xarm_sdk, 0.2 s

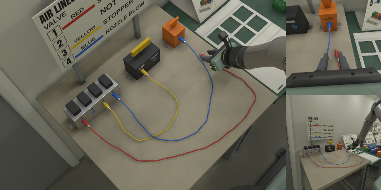R -235 -573 892, -2 -71 -70, -100 2 1, 29. Base. Camera 403 -187 2026, -27 -35 -89, -70 71 -7
arm.set_servo_cartesian([-234.6, -573.2, 891.9, 179.4, -45.5, -90.7])
arm.set_gripper_position(221)
base.move(0.0, 0.0, 0.0)

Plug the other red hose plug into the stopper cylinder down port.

arm.set_servo_cartesian([-243.6, -568.9, 889.9, 179.4, -45.5, -90.7])
base.move(-0.2, 0.0, 0.0)
